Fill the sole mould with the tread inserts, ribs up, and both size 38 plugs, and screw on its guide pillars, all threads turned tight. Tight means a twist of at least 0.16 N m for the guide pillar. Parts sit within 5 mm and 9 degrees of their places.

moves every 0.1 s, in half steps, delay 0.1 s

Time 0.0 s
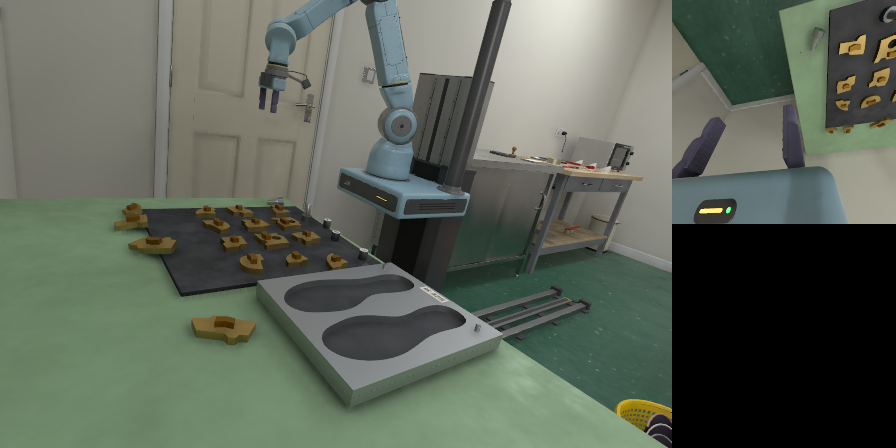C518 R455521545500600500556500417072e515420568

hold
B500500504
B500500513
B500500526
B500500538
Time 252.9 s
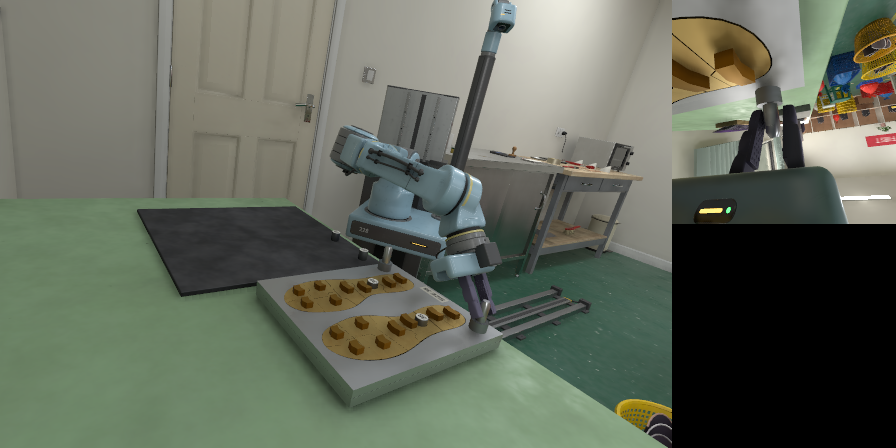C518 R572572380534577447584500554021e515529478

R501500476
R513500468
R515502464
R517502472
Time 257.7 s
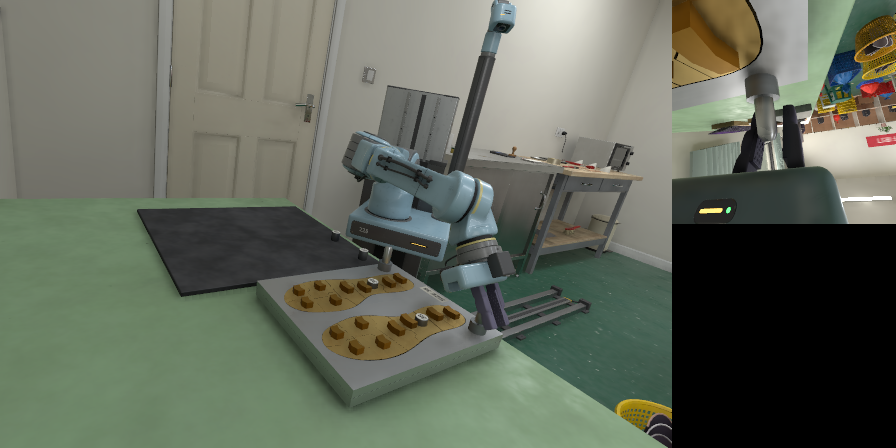C518 R576573374534577447584500554021e523531474

R485498536e457494523
R483498534e459498521
R482500518e476498513
R482500498e494502504
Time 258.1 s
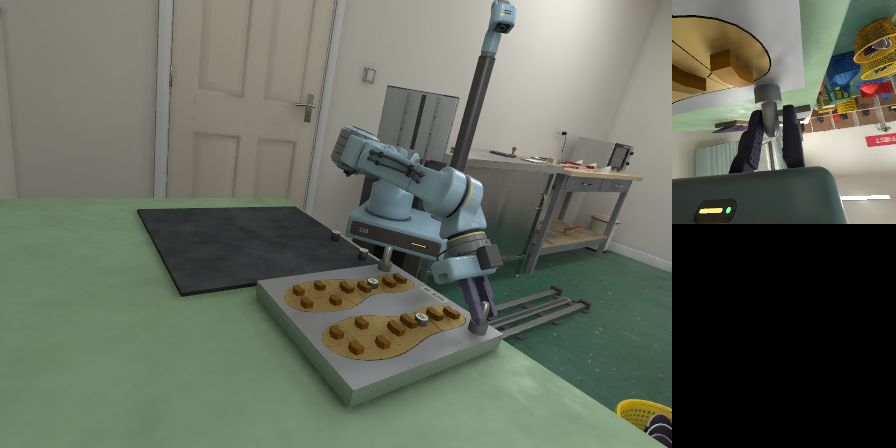C518 R573573380534577447584500554021e516530478

R496500482e514510490
R511500472e530512483
R515502466
R517502468
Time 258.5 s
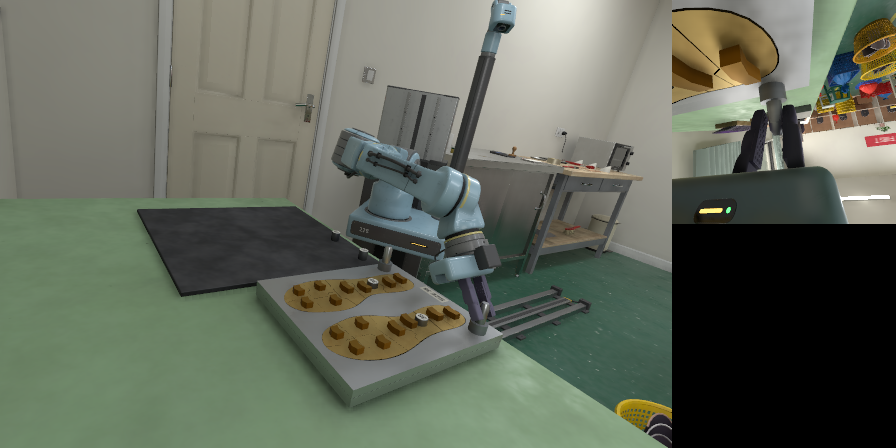C518 R573573377535577447584499554019e518531477

R518502484
R518502502
R507498520
R491498530
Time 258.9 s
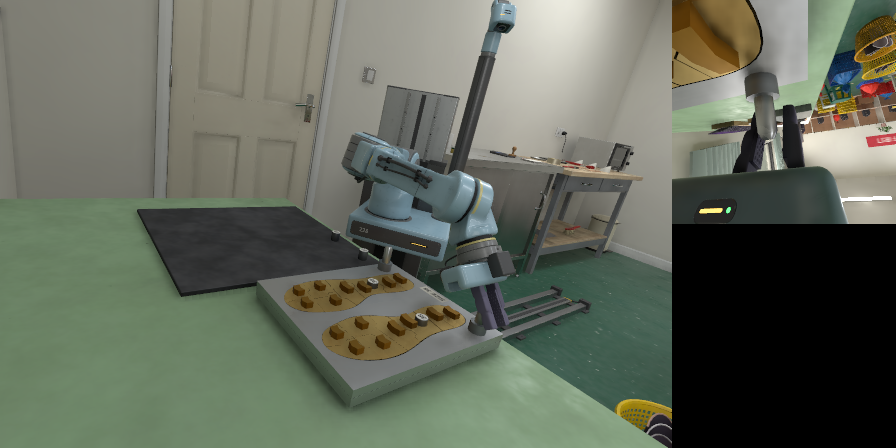C518 R576573374535577447584500554020e523531474

R483498538
R483498534
R482498518
R482500500
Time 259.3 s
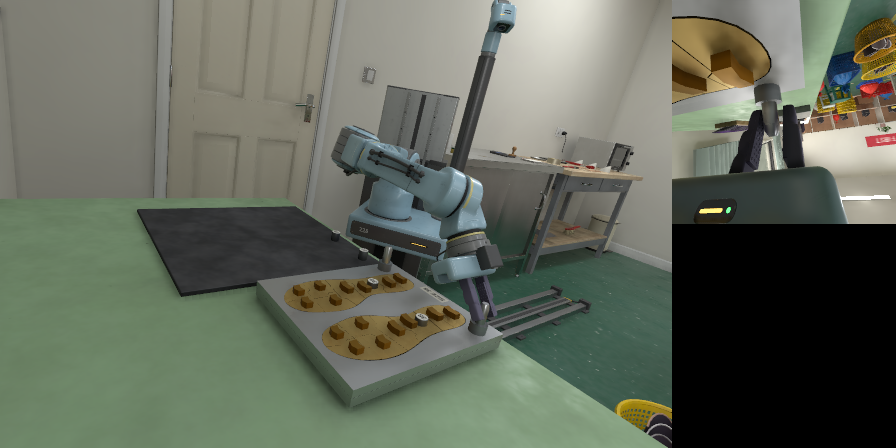C518 R573573379534577447584500554021e516529478

R494500482
R511502472
R517502464
R515502464
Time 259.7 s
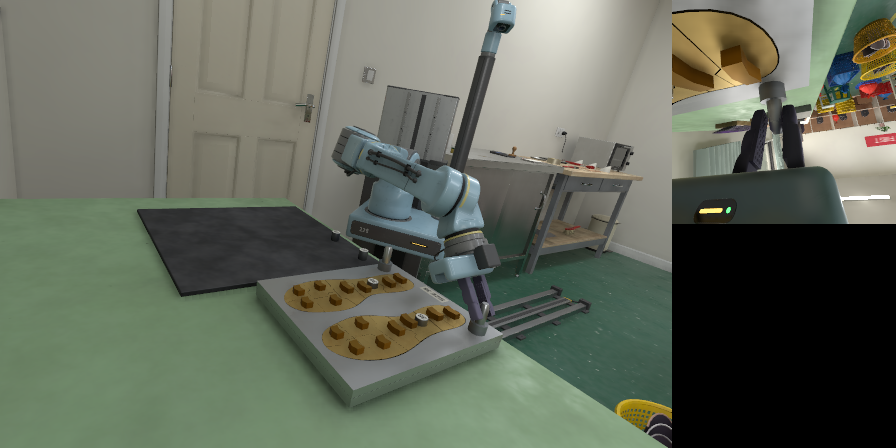C518 R572573377535577447584499554019e518530477

R509502476
R500504488
hold
hold
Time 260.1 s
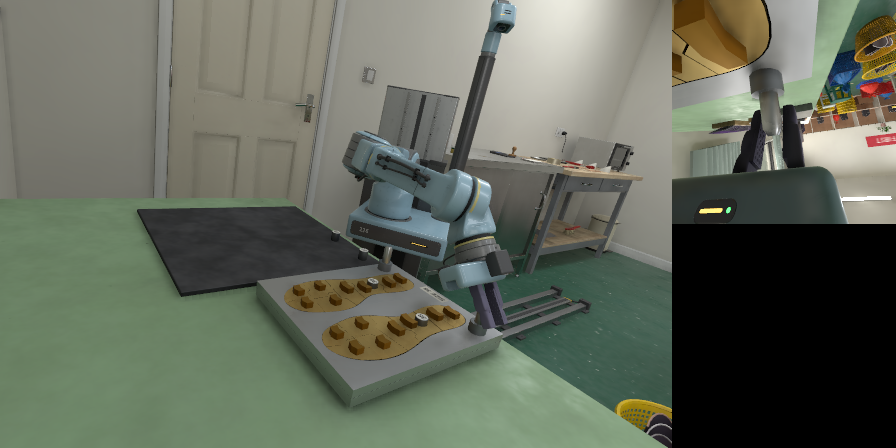C518 R575572373535577447584499554019e524531474

R498504502502500502516
R500504504502498502500
R504506512504496504500
R506510518508492504500
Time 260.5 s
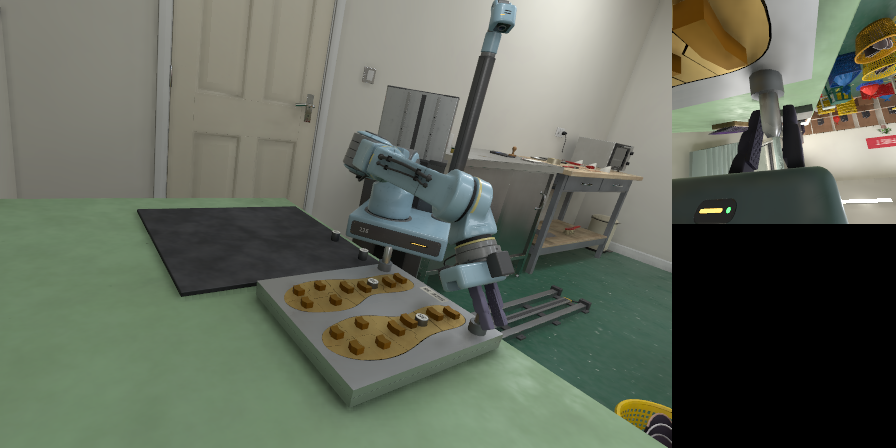C518 R575573373534578448584500555026e524531474

R505510520510490506500
R500512518512490508500e506502498
R494512518514488510500
R490514518514488510500
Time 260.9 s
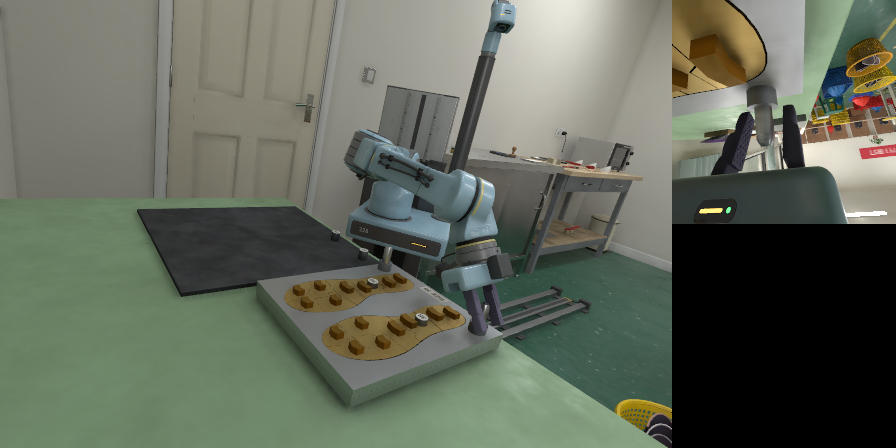C518 R575575377533583456580500560035e525530474

R492512516512490508500
R494508512508492506500
R496504506504496504500
hold
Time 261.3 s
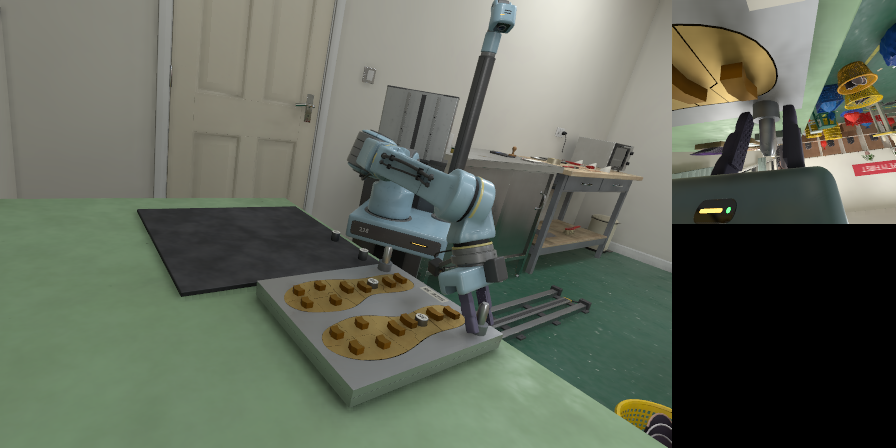C518 R574578380531589465575499566035e527530473

hold
R498502496500500500497
R496500494500500502465
hold
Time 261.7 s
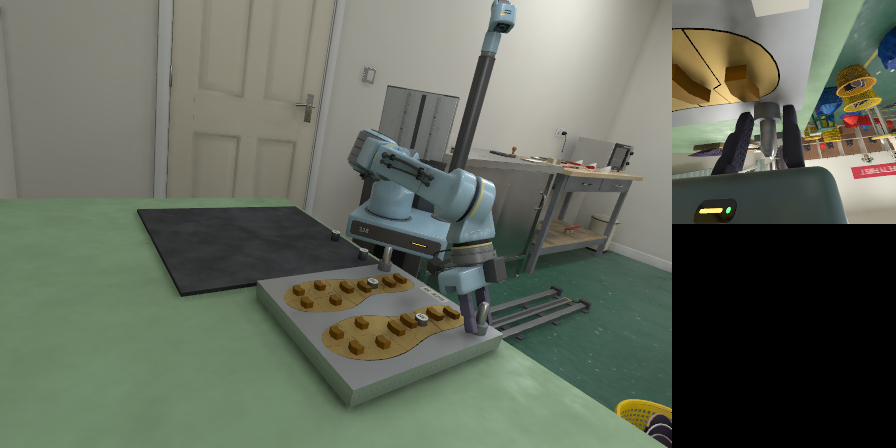C518 R573578380530589466575500566033e527530473

R502500500
hold
R502500500500502500500
R502500498500520498500
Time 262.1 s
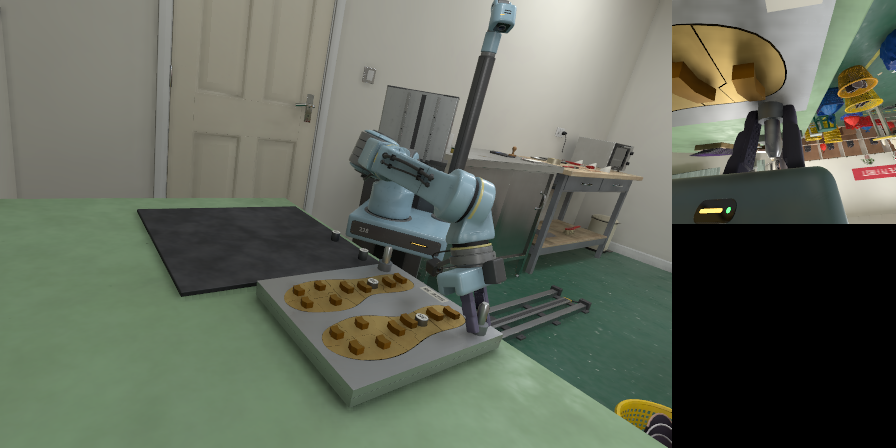C518 R572578380529589466575500566026e528530473

R504500496500538498500
R502500494500548500500
R502500494502552500500e514482500
R500500494502552498500
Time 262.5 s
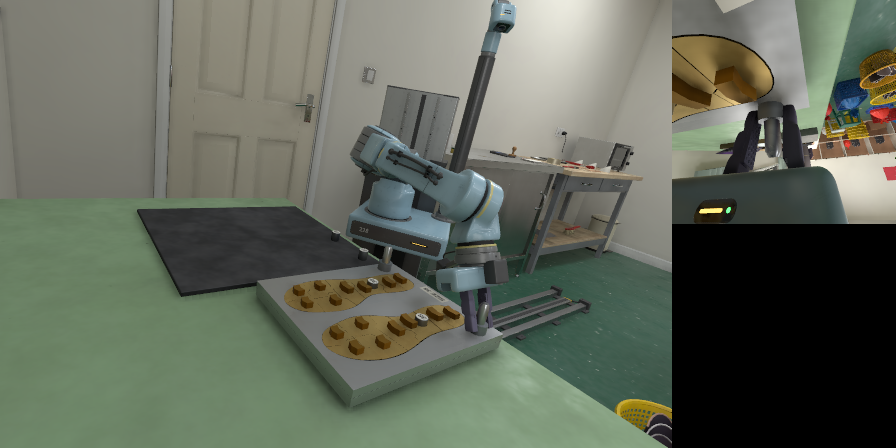C518 R573578379521589459588501547026e528526473

R500500496500552498500
R500500496502554498500
R498500494502552498500
R498500494500550498500e534494491
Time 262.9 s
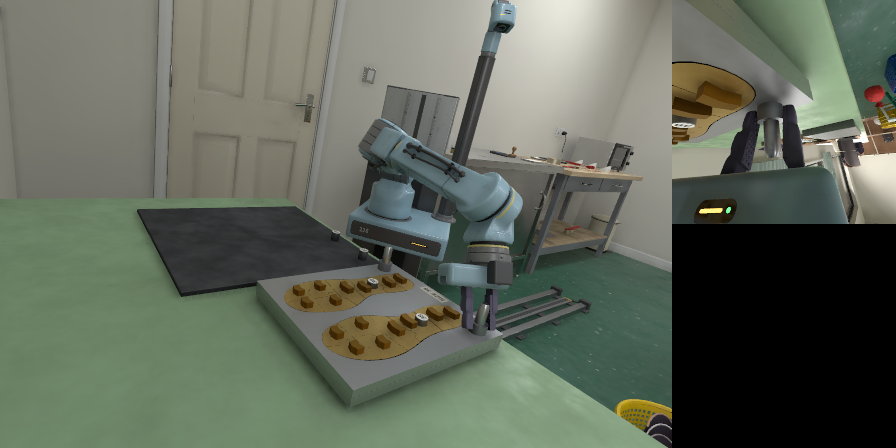C518 R573578378505589455599501511028e533523473

R498500496500550500500
R498500494502550498500
R498500492500550498500
R498500496500548498500
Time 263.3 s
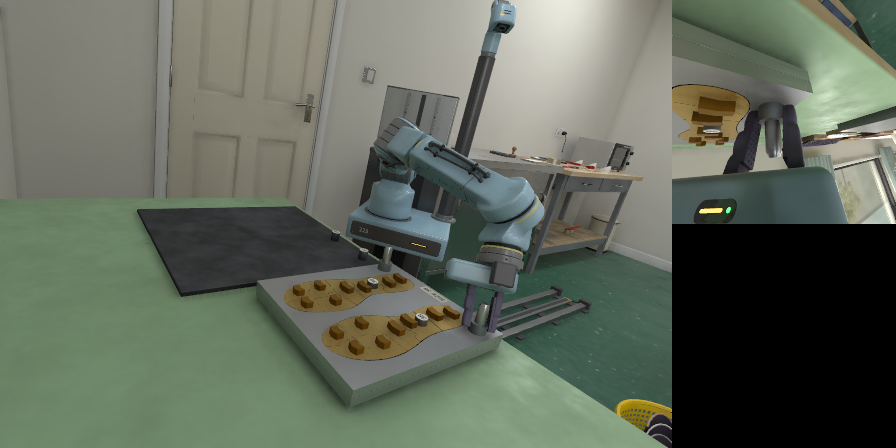C518 R572578377487589456597501474026e542521471

R496502498500550498500
R496502498502552498500
R494502498502550498500
R496502498500530498500
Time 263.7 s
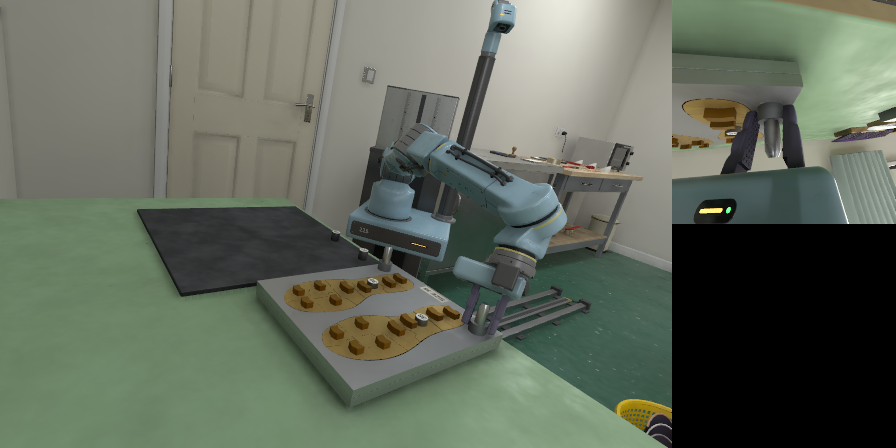C518 R572578376473589463581501442028e554523469

hold
R498502500500502500500
hold
hold
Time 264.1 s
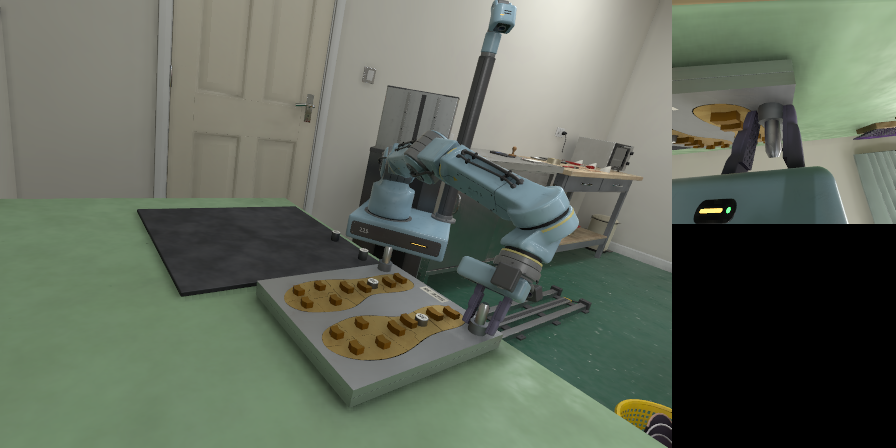C518 R571577375469589467573500431027e559525468

R496502500500506500500
R496502500500514500500
R496502498500516500500
R496502498500514500500
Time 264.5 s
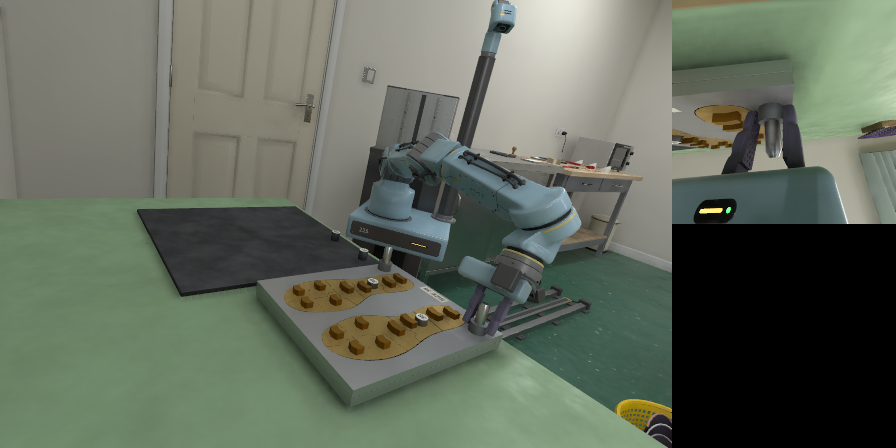C518 R571577375467589469569500427027e561526468

R496502500500508500500
hold
hold
R500500500
hold
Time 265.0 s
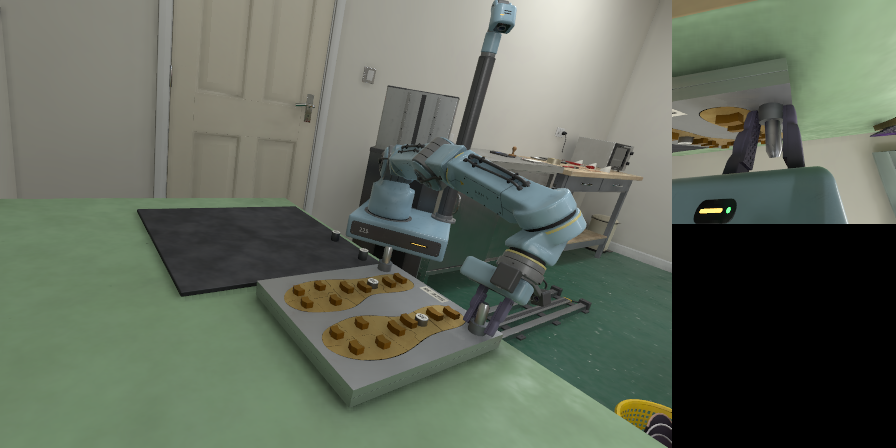C518 R571577375465589471563500423026e564528468

hold
hold
R500500500500500500500
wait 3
R500500500500500500510
R500500500500500500509
hold
hold
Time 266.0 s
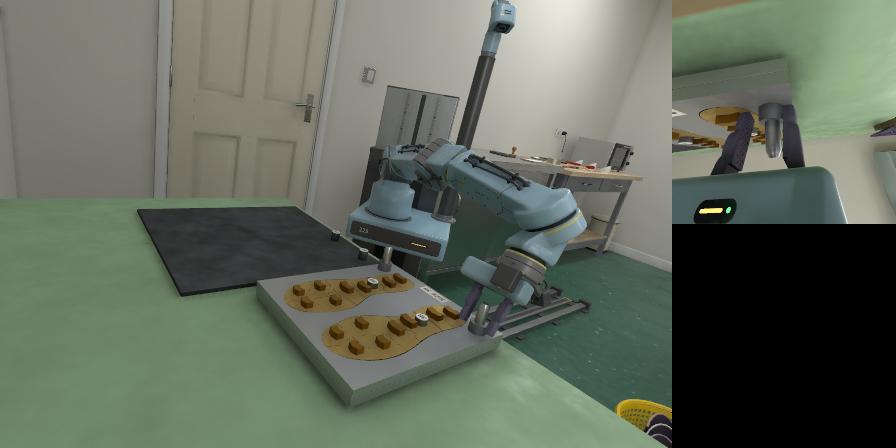C518 R571577375465589471563500423035e565528468

R500500500500494500500
R504500500500470500500
R508498500500444500500
R508498502500432500500
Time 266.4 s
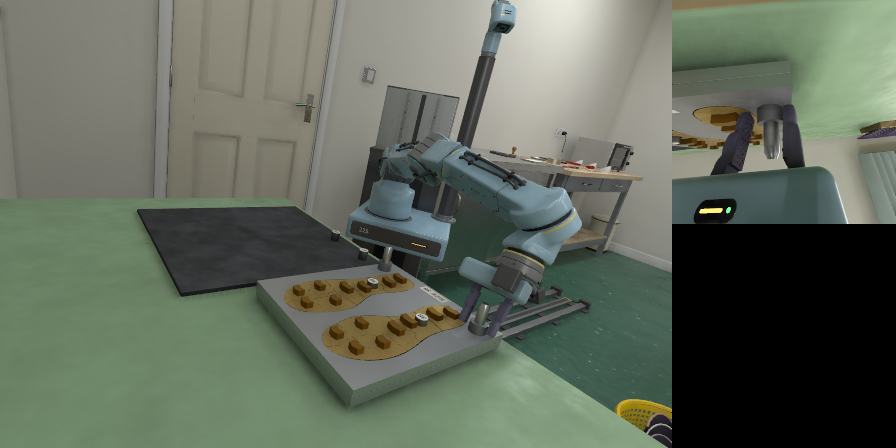C518 R572578375469589466574500433035e561526468

R510500506500418500500e410478516
R508498510500404500500e399490519
R504496512498406498500e410502518
R504498510498418498500e432514514
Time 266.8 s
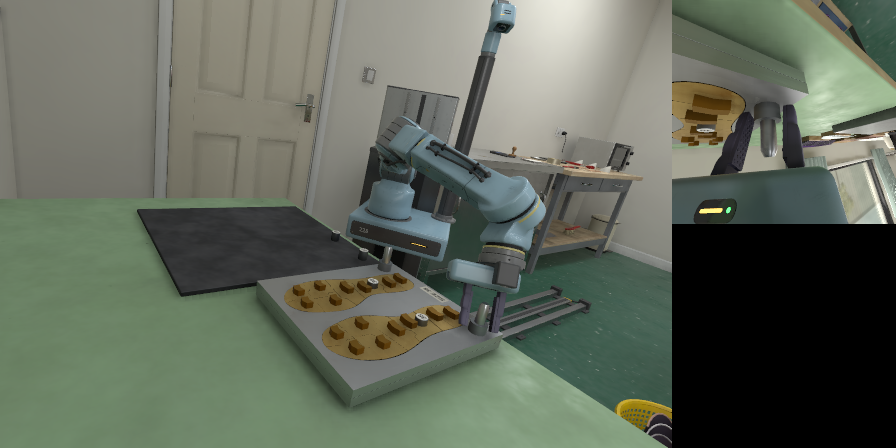C518 R573577377495589455600501491035e542520471

R500500510500426500500e448524511
R496500508500430500500
R494502506500434498500
R494502506500438498465
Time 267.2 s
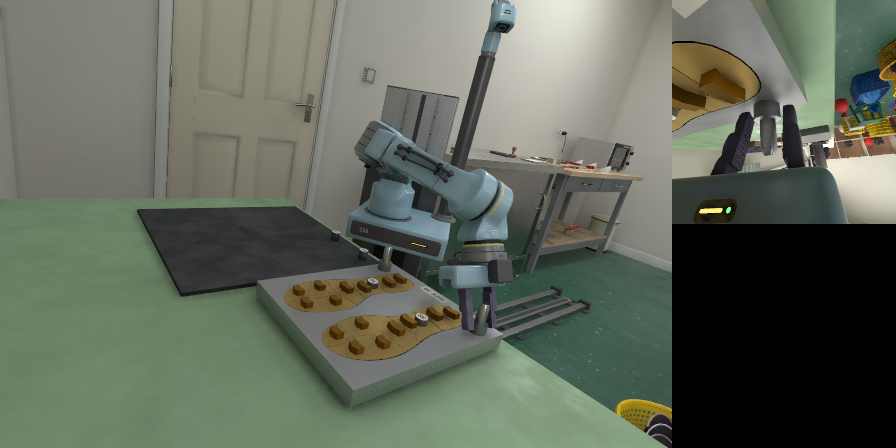C518 R574577379520589460589500545035e530524473

R496502506498456500500
R498502504498480500500
hold
hold
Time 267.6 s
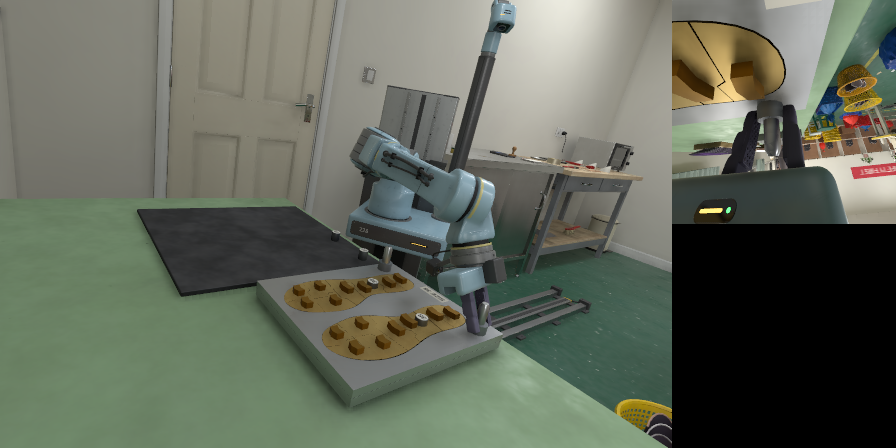C518 R573578380530589465575500566027e528528473

R502502500502516500500
R502502496502536500500
R502502494502548500500e508482502
R502502494502552500500
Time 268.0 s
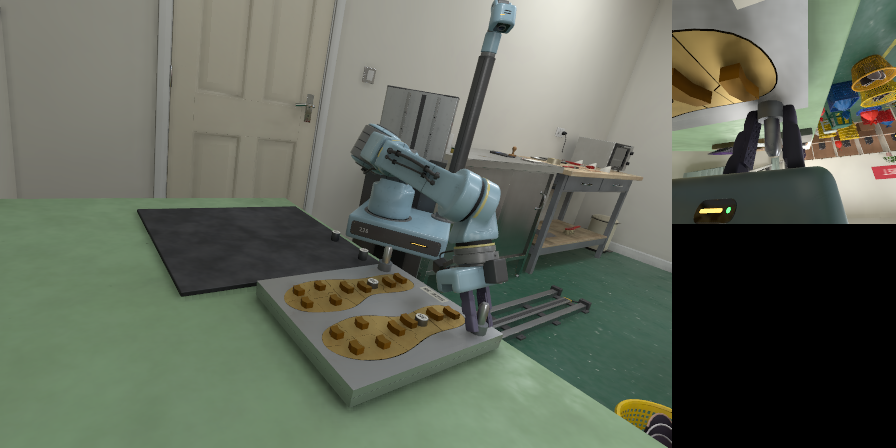C518 R573578379524589461585500553026e528526473

R502500496502554500500
R500500502500482500500
hold
hold
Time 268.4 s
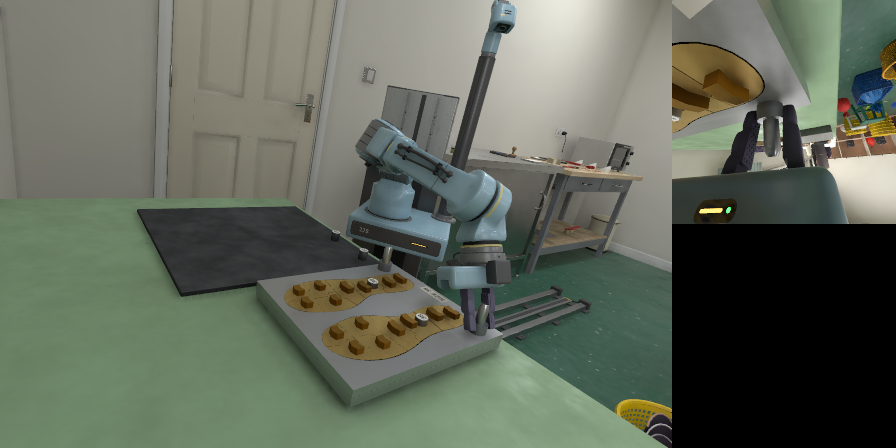C518 R573578379519589459590500543027e530524473

hold
hold
R500500500500506500500
R500500500500514500500
R500500498500518500500
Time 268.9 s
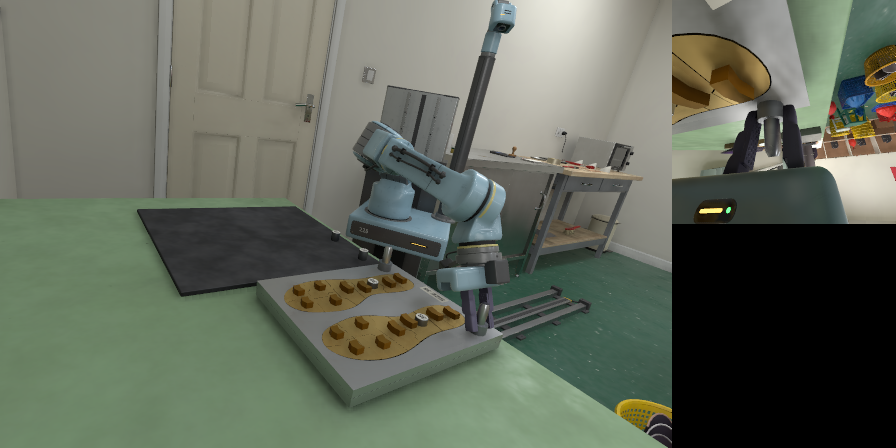C518 R573578379522589460588500548026e529525473

R500500498500518500500
R500500498500512500500
hold
hold
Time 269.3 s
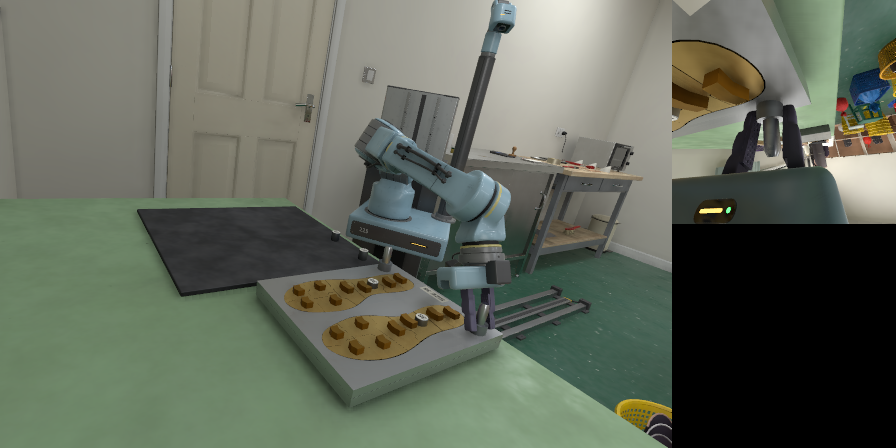C518 R573578378517589457592501539026e530523473

R498500500500504500510
R498500500500504500508
hold
hold
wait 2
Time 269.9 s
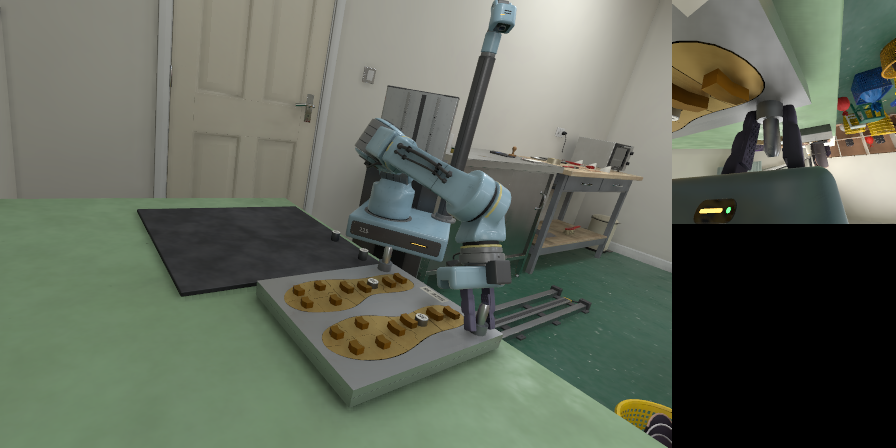C518 R573578378517589457592501538031e530523473

R500498500
hold
R502496502
R502486502e498500500
R502470502
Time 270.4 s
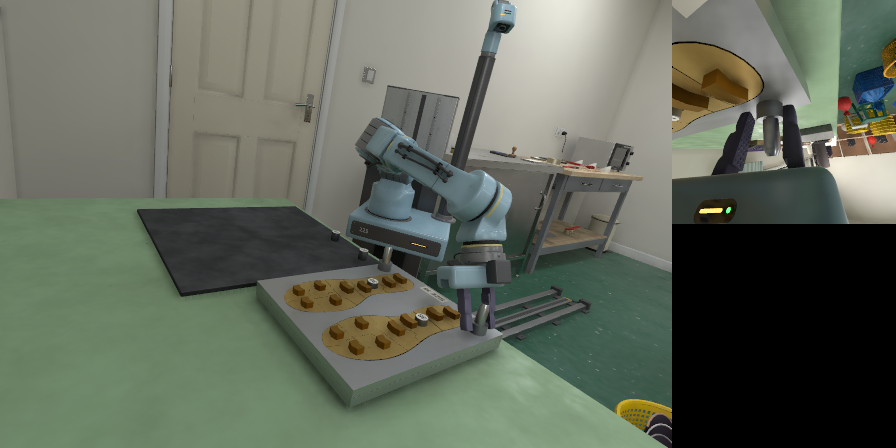C518 R573577378516589457593501537034e530523474

R502444502
R502416502500500500510
R502402506
R500402512
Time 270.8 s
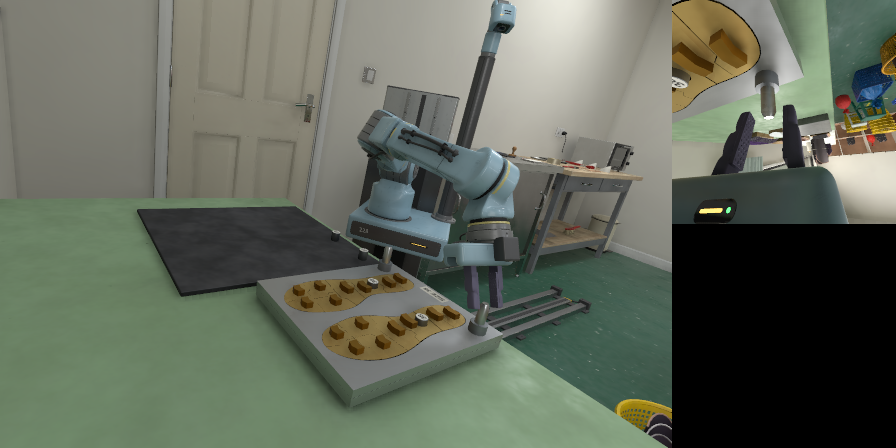C518 R573565379516589457593501537034e531517475

R497404524e495448522
R495416534
R495458538
R497496534
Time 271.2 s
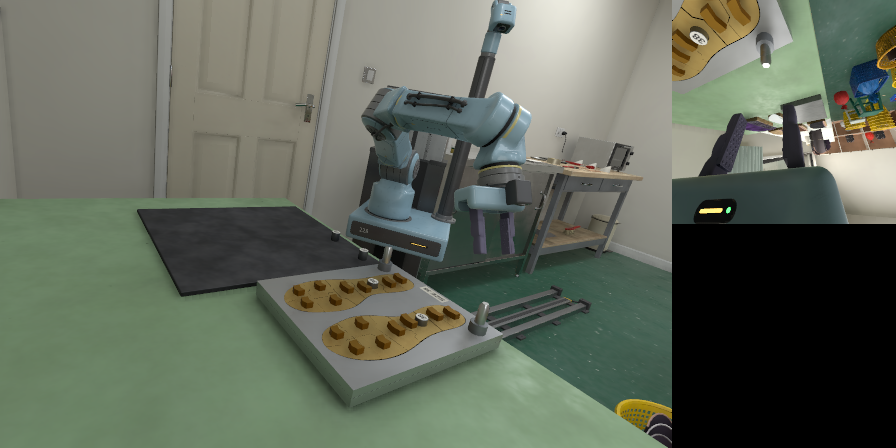C518 R573545384516589457593501537044e531505480

R497510520
hold
hold
hold
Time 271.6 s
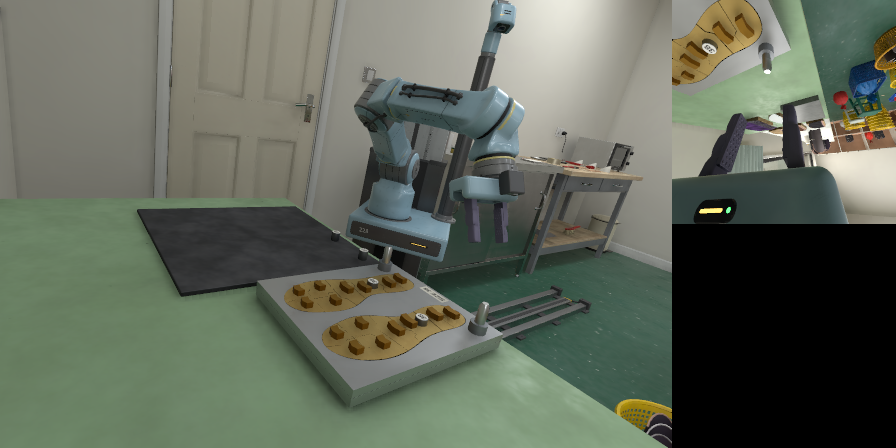C518 R572545388516589457593501537044e526502483

hold
hold
hold
hold
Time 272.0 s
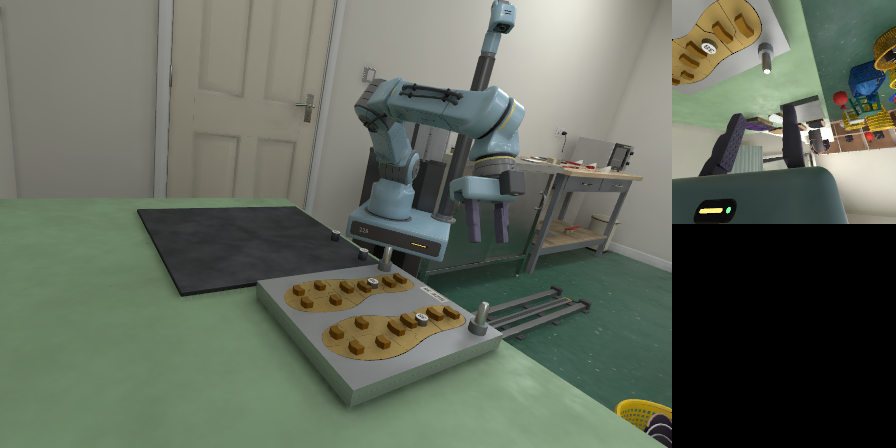C518 R572545388516589457593501537044e527502483

hold
hold
hold
hold
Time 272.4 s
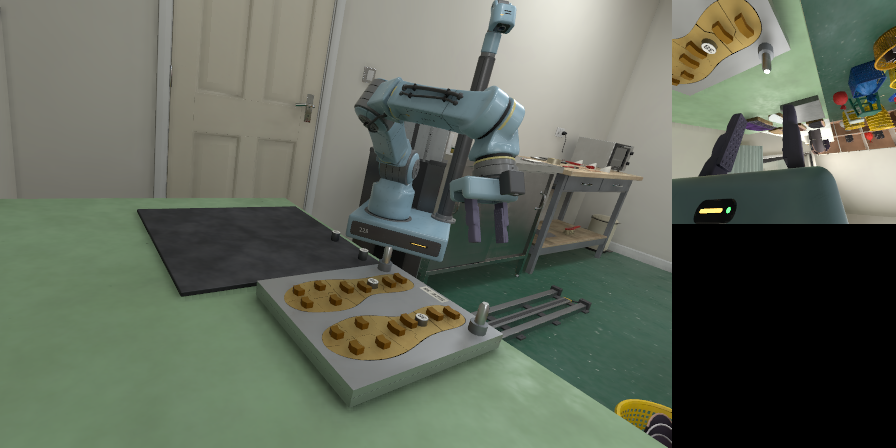C518 R572545388516589457593501537044e527502483

done
